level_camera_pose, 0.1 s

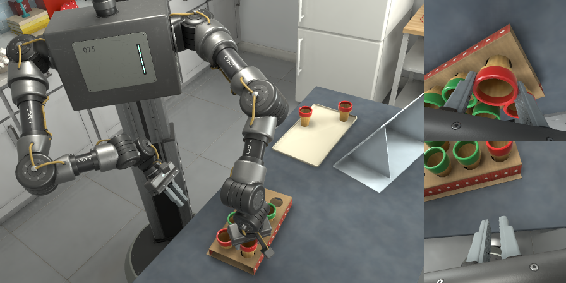R -202 932 851, 53 79 -31, -51 0 -86, 13. L -1 961 695, -8 96 28, -97 0 -26, 53. Base. Camera 1905, -7 63 77, 99 11 0
R450733463553579469449500414013 L500740424492596528403500474053 B500500500

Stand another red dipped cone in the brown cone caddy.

L500744424492596528403500474053
